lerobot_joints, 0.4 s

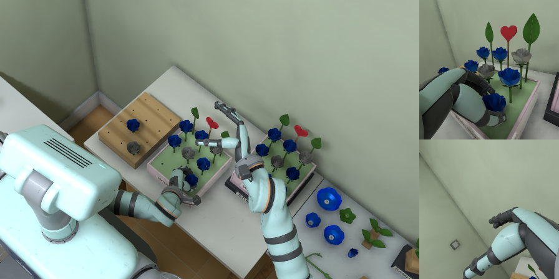R joints 42 59 -15 130 -99 40 -110, 371 -68 591, -24 96 -10, 96 26 12, 81, tips 13 -10 103, 18 89 104, 3 90 105. L joints 18 -2 -55 84 -13 -105 165, 429 -10 110, 61 -23 -76, -50 -86 -14, 33, tips 13 -12 104, 18 -59 105, 3 -57 105. Torso joints 380. Base. Camera -125 -348 1537, 43 23 -87, 63 -77 10
{"right_j1.pos": 42.0, "right_j2.pos": 58.9, "right_j3.pos": -14.5, "right_j4.pos": 130.2, "right_j5.pos": -98.7, "right_j6.pos": 39.6, "right_j7.pos": -109.5, "right_grip.pos": 100, "right_thumb_x.pos": 12.6, "right_thumb_y.pos": -10.3, "right_thumb_z.pos": 103.3, "right_index_x.pos": 17.8, "right_index_y.pos": 89.0, "right_index_z.pos": 104.3, "right_middle_x.pos": 3.4, "right_middle_y.pos": 89.6, "right_middle_z.pos": 105.3, "left_j1.pos": 18.1, "left_j2.pos": -1.7, "left_j3.pos": -55.4, "left_j4.pos": 83.8, "left_j5.pos": -12.6, "left_j6.pos": -104.5, "left_j7.pos": 164.8, "left_grip.pos": 41, "left_thumb_x.pos": 12.6, "left_thumb_y.pos": -12.2, "left_thumb_z.pos": 104.4, "left_index_x.pos": 17.6, "left_index_y.pos": -59.2, "left_index_z.pos": 105.4, "left_middle_x.pos": 3.4, "left_middle_y.pos": -56.9, "left_middle_z.pos": 105.3, "t1.pos": 380.5, "forward.pos": 0.0, "left.pos": 0.0, "turn_left.pos": 0.0}

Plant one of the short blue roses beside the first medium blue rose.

{"right_j1.pos": 42.0, "right_j2.pos": 58.9, "right_j3.pos": -14.5, "right_j4.pos": 130.2, "right_j5.pos": -98.7, "right_j6.pos": 39.6, "right_j7.pos": -109.6, "right_grip.pos": 100, "right_thumb_x.pos": 12.6, "right_thumb_y.pos": -10.3, "right_thumb_z.pos": 103.3, "right_index_x.pos": 17.8, "right_index_y.pos": 89.0, "right_index_z.pos": 104.3, "right_middle_x.pos": 3.4, "right_middle_y.pos": 89.6, "right_middle_z.pos": 105.3, "left_j1.pos": 18.0, "left_j2.pos": -1.7, "left_j3.pos": -55.5, "left_j4.pos": 83.3, "left_j5.pos": -12.8, "left_j6.pos": -104.1, "left_j7.pos": 165.1, "left_grip.pos": 45, "left_thumb_x.pos": 12.6, "left_thumb_y.pos": -10.2, "left_thumb_z.pos": 104.4, "left_index_x.pos": 17.6, "left_index_y.pos": -61.3, "left_index_z.pos": 105.5, "left_middle_x.pos": 3.4, "left_middle_y.pos": -58.9, "left_middle_z.pos": 105.3, "t1.pos": 380.5, "forward.pos": 0.1, "left.pos": 0.2, "turn_left.pos": 0.0}
